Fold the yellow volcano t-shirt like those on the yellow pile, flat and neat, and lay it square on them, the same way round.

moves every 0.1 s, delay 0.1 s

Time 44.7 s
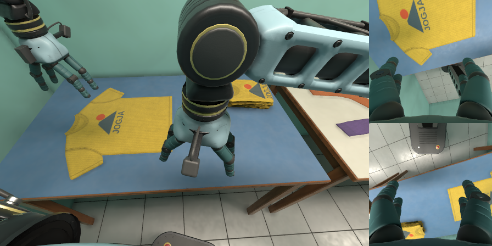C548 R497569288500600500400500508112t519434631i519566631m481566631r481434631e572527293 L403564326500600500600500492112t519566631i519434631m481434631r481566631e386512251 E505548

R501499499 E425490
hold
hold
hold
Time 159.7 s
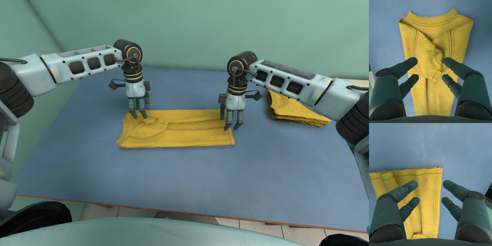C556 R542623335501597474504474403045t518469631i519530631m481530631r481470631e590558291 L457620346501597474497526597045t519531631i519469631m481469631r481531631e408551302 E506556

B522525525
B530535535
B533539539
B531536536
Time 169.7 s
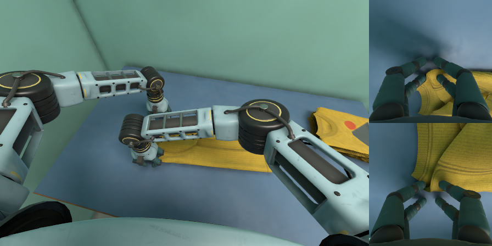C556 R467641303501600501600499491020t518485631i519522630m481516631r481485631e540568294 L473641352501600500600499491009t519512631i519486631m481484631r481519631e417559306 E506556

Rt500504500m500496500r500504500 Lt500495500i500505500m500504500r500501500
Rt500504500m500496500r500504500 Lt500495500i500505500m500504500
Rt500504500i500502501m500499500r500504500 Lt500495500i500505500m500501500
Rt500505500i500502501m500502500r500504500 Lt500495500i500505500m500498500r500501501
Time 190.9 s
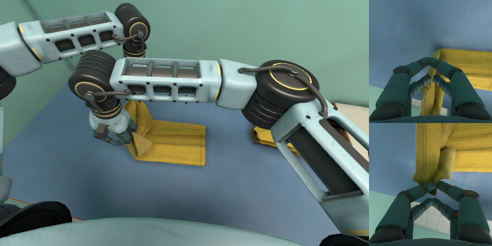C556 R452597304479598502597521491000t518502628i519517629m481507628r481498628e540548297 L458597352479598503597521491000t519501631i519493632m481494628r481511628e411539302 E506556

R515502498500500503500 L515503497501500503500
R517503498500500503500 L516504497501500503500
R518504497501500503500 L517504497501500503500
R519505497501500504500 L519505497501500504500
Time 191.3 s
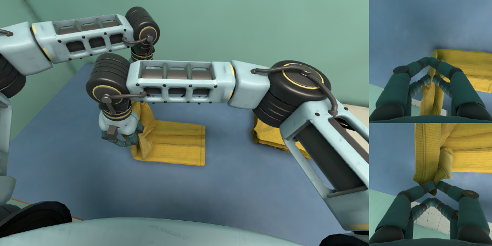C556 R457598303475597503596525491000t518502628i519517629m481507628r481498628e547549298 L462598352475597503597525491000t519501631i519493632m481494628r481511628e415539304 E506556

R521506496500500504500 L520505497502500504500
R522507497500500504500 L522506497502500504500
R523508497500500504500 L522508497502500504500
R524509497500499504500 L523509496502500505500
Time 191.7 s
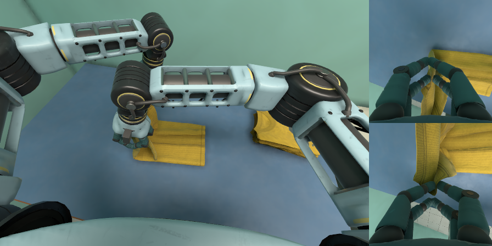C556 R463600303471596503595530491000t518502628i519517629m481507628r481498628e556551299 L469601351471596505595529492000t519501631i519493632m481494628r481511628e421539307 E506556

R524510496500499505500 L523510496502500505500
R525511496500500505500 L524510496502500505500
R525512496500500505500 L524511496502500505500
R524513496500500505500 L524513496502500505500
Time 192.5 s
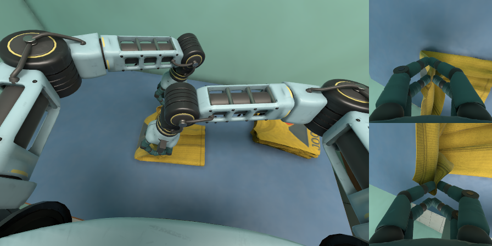C556 R478609301459591504591541492000t518502628i519517629m481507628r481498628e577559296 L483609350460591508591541493000t519501631i519493632m481494628r481510628e439544310 E506556

R522520497500500505500 L522519496502500505500
R522520497500500505500 L521518497503500505500m500535470
R521519496500500505500 L520519497503500505500
R521519496501500505500 L520518497503500504500
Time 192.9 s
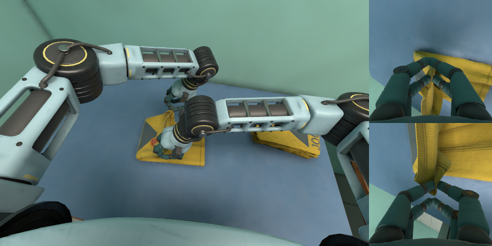C556 R485615300454589504588546492000t518502628i519517629m481507628r481498628e586563292 L490616349454588510588546495000t519501631i519493632m481494628r481510628e449548310 E506556

R520519496501500505500 L519518496502500504500
R519518497501500504500 L518517496502500504500
R518518497500500504500 L517516497502499504500
R517517498500500504500 L516516497502499503500
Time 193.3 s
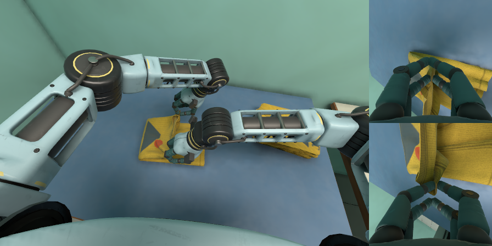C556 R492621300450586505586551492000t518502628i519517629m481507628r481498628e594566286 L496622348450586511586551496000t519501631i519493632m481494628r481510628e458552308 E506556

R515517497500500504500 L515515497502500503500
R514516497 L514515497502500503500
R513515497501500503500 L513513498502500503500
R512514498 L511512498502500503500
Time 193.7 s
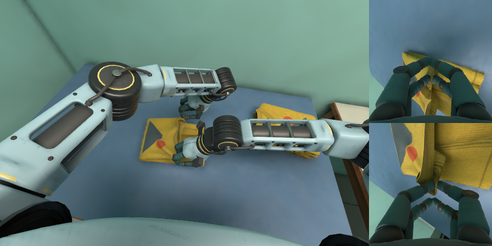C556 R496626299446584505584554492000t518502628i519517629m481507628r481498628e599568282 L501626348447584512584554497000t519501631i519493632m481494628r481510628e464555306 E506556

R510513498500500503500 L510511498
R509512498500500502500 L509510498501500502500
R508510498500500502500 L507509498501500502500
R507508499 L506507498
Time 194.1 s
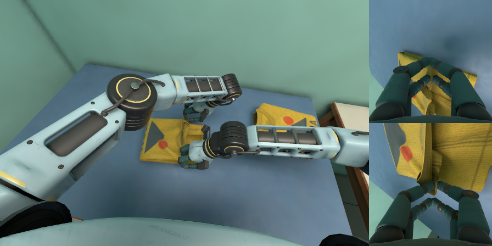C556 R500631299444582505582557492000t518502628i519517629m481507628r481498628e603570278 L504630347444582513583556498000t519501631i519493632m481494629r481510628e473560301 E506556

R504505499
R501503499500500501500
L499500499
R499500499
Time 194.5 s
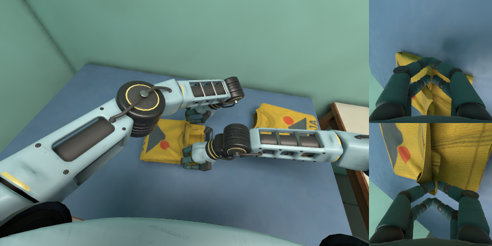C556 R501632299443582505581558492000t518502628i519517629m481507628r481498628e604571277 L506632347444581514582557498000t519501631i519493632m481494629r481510628e476562300 E506556

hold
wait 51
R498499499 L498499499
R495499499 L496500499 B500497500
R492500500 L492500499 B500494500
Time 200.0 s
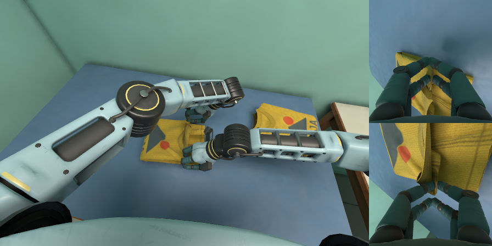C556 R501632299442582505581558492000t518502628i519517629m481507628r481498628e605571277 L505632347444582514582557498000t519501631i519493632m481494629r481510628e476562300 E506556

R489500500 L489500500 B500490500
R487500501 L486499500 B500488500
R484499501 L484499500 B500486500
R483499501 L482499500 B500485500
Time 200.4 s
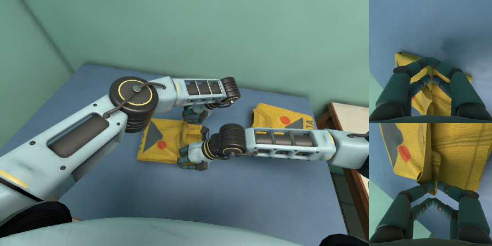C556 R497632299442582505581558492000t518502628i519517629m481507628r481498628e601572279 L502632348444582514582557498000t519501631i519493632m481494629r481510628e470560303 E506556

R482499501 L481499500 B500486500
R484499500 L482499501 B500487500
R486500500 L485499500 B500489500
R488500500e490500507 L488500500 B500492500
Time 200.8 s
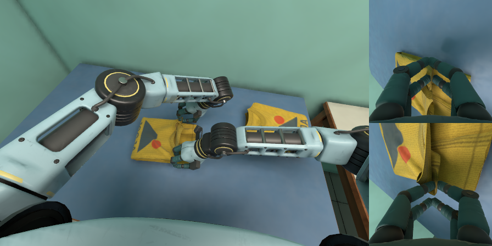C556 R492632300442582505581558492000t518502628i519517629m481507628r481498628e597574282 L496632348444582514582557498000t519501631i519493632m481494629r481510628e464559306 E506556

R492500500 L492499499 B500496500
hold
hold
hold
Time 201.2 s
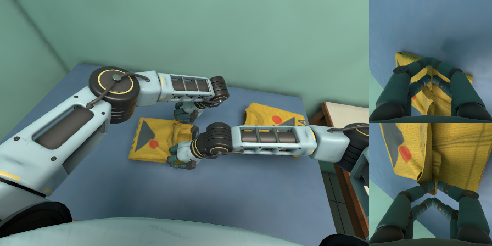C556 R490632300442582505581558492000t518502628i519517629m481507628r481498628e595574283 L494632348444582514582557498000t519501631i519493632m481494629r481510628e462558307 E506556

hold
hold
R498496499 L497496499
R495491499500500499500 L495491499500500499500
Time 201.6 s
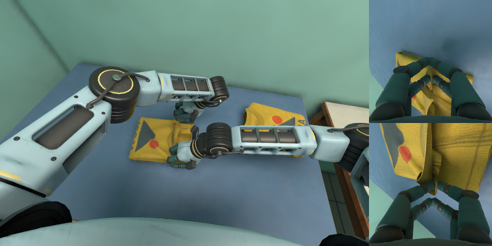C556 R490632300442582505581558492000t518502628i519517629m481507628r481498628e595574283 L494632348444581514582557498000t519501631i519493632m481494629r481510628e462558307 E506556

R493487499500500498500 L493487500499500498500
R491484499500500497500 L492485500
R491483500500500497500 L490484500499500498500
R490481500500500497500 L490482500499500498500
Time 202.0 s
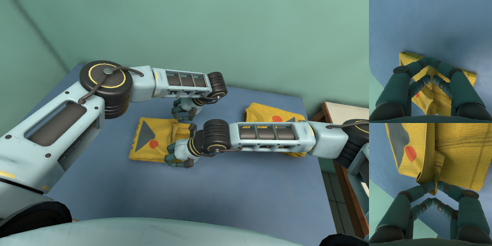C556 R488628300445583505583556492000t518502628i519517629m481507628r481498628e593572285 L492627349445583513583555498000t519501631i519493632m481494629r481510628e458555308 E506556

R489479500500500497500 L489480500499500497500
R488478500500500497500 L489479500499500497500
R488477500500500497500 L487478500499500497500
R487476500500500497500 L487477500499500496500
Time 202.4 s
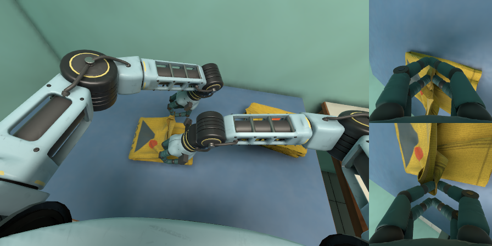C556 R484621300447585505584553492000t518502628i519517629m481507628r481498628e589569289 L489621349448585513585553497000t519501631i519493632m481494628r481510628e452550310 E506556

R487476500500500496500 L487477500498500496500
R486475501500500496500 L487477501498500496500
R486476501499500495500 L486477501498500496500
R485476500499500496500 L485476501498500496500
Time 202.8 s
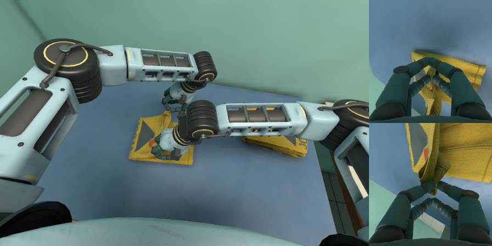C556 R480613301451587505587549492000t518502628i519517629m481507628r481498628e583565293 L485614349452587511587548496000t519501631i519493632m481494628r481510628e444545311 E506556

R484475500500500496500 L484476500
R483475500500500496500 L484475500499500497500
R482474500500500496500 L483475500499500497500
R482474501500500496500 L482474501499500496500
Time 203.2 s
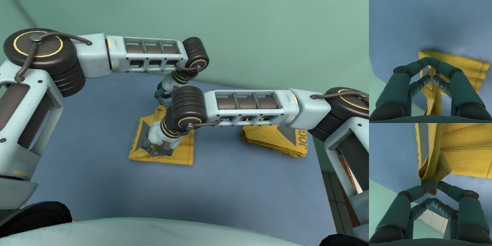C556 R475605301456589504589545492000t518502628i519517629m481507628r481498628e575560296 L480606350456589510589545495000t519501631i519493632m481494628r481510628e437541310 E506556

R481474501500500497500 L482475501499500496500
R482475501500500497500 L483475501499500496500
R484478501500500497500 L485479500499500497500
R487482500500500496500 L487482500499500497500
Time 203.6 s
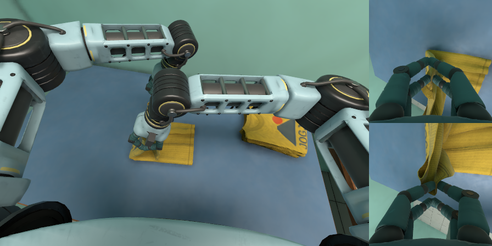C556 R469597302459591504591541492000t518502628i519517629m481507628r481498628e568555298 L474598350460591509591541494000t519501631i519493632m481494628r481510628e430537309 E506556

R491487500 L491487499
L496493499
R502502498500500501500 L502501499500500501500
R509510498500500503500 L509510499500500503500
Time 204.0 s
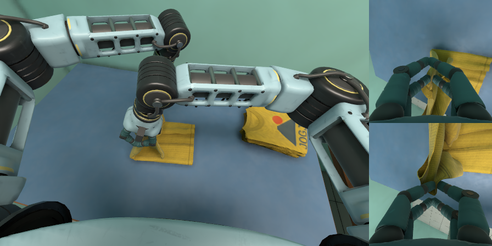C556 R467594302461592504592539492000t518502628i519517629m481507628r481498628e564553299 L472595351462592509592539494000t519501631i519493632m481494628r481510628e427536308 E506556

R516519498501500505500 L516518498501500504500
R521525497501500505500 L521524497501500505500
R525529496501500505500 L524528496501500505500
R526532495500500505500 L525530496501500505500
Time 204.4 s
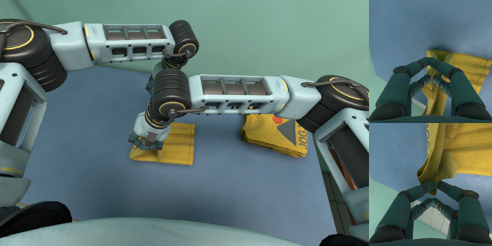C556 R471600302457590504590543492000t518502628i519517629m481507628r481498628e570556298 L477601350458590509590543494000t519501631i519493632m481494628r481510628e432538309 E506556

R526532496500500505500 L524531496502500505500
R525531496500500505500 L524530496502500505500
R523528496500500505500e529513486 L522527496502500505500
R521526496500500505500e527513485 L520525496502500504500
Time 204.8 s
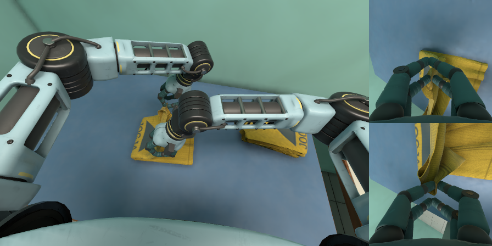C556 R480612301451587504587549492000t518502628i519517629m481507628r481498628e583564293 L485612349451587510587549495000t519501631i519493632m481494628r481510628e445545310 E506556

R518524497501500504500e524511486 L517522497502500504500
R517522497501500504500 L516521497502499504500
R516521497501500504500 L515520497502499504500
R515519498500500504500 L515518497502500504500
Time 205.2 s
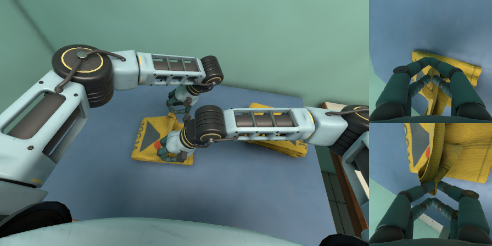C556 R486619300447584505584553492000t518502628i519517629m481507628r481498628e591568288 L491619349447584511584553497000t519501631i519493632m481494628r481510628e454550309 E506556

R514518498500500504500 L513517497502500503500
R513517498500500503500 L513516498502500503500
R512517497501500503500 L511516498501500503500
R512515498501500503500 L511515498501500503500
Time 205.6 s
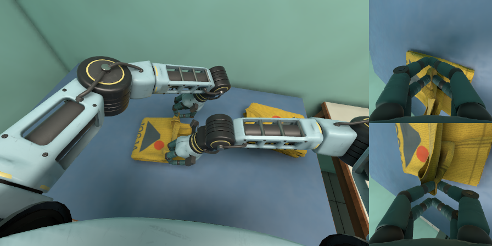C556 R490625300443582505582557492000t518502628i519517629m481507628r481498628e596571284 L495625348444582512582557498000t519501631i519493632m481494629r481510628e462555307 E506556

R511514498500500503500 L510513498501500503500
R510513498500500503500 L509511498502500502500
R508512498 L508510498502500502500
R507511498501500502500 L507509498501500502500
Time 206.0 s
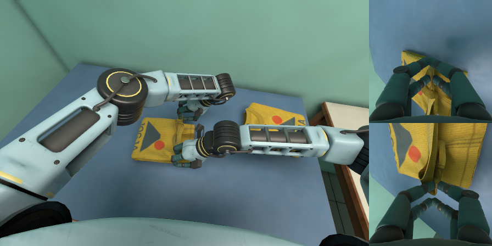C556 R494630299440580505580560492000t518502627i519517629m481507628r481498628e600573280 L498629348441580513580560499000t519501631i519493632m481494629r481510628e468559304 E506556

R506509499501500502500 L506509498501500502500
R506508499 L505507498
hold
L501502498
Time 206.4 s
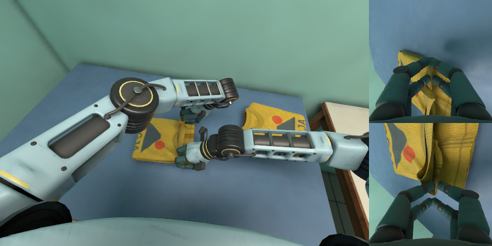C556 R496633299439579506579561493000t518502627i519517629m481507628r481498628e602574278 L500632348440579513579561499000t519501631i519493632m481494629r481510628e473562302 E506556

hold
R499500499
hold
L499499499
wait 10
Rt500521484i500463476m500465473r500533471 Lt500471478i500544462m500534473r500467477
R500499499500500499500t500507494i500475488m500479487r500519487 L499499499500500499500t500486489i500528480m500520487r500480489
R500499499500500498500t500486502i500495499m500502499r500493500 L500499499500500498500t500509498i500500495m500496499r500501500
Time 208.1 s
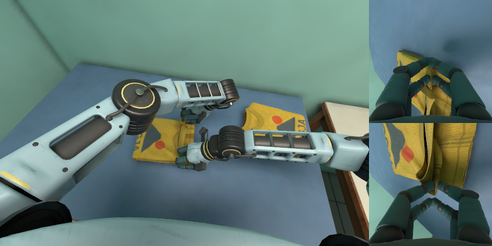C556 R496633299439579506579561493000t518502627i519516629m481507628r481498628e602574277 L500632348440579514579561499000t519501631i519493632m481494629r481510628e473562301 E506556

R500499499500500497500t500476504i500506503m500515503r500479503 Lt499520500i500485498m500484502r500512503
R501499499500500497500t500475504i500510503m500515503 L501498499500501497500t500519501i500483500m500481503r500515504
R502498499499500497500 L501498498500501497500
R503498498499500496500t500494500i500505501 L502498498500501496500m500493501r500506501
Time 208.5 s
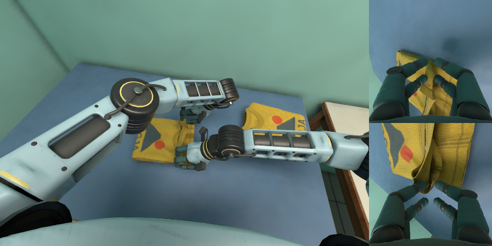C556 R497633299441580506580559493020t518482631i519518630m481517630r481484630e602573278 L501632348441580514580560499017t519518631i519484630m481483630r481518630e472561302 E506556

R503498498499500496500t501500500 L503499498499500496500
R504499498500500495500t500502500 L504499499499500495500m500501500
R505499499500500494500 L506499498499500494500
R508500499500500492500 L508499498499501492500
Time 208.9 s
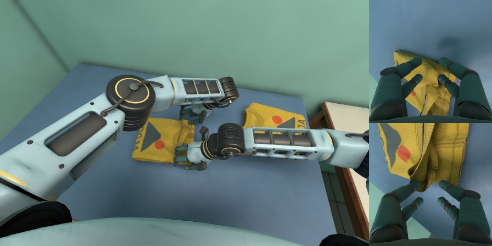C556 R498632299445583505583555492030t519477631i519523631m481522631r481478631e601572279 L502632348445583513583555498030t519523631i519477631m481476631r481523631e470560303 E506556

R510500498499500490500 L511499498499501490500
R514501497499500488500 L513500498499501488500
R516501497499500487500 L516500497498501487500
R518501498499500487500 L517501497498501487500
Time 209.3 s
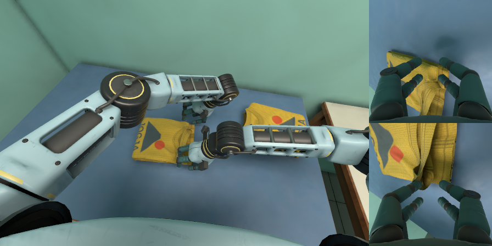C556 R502633298454589504589546492030t518477631i519523631m481522631r481477631e601570281 L507632347455588513589546497030t519523631i519477631m481477631r481523631e467559305 E506556

R518501498499500487500 L518501497498501487500
R517500498499500487500e496488508 L516501497498502488500
R514500498499500488500 L513500497498502488500
R511498498499500489500 L509498498499501489500
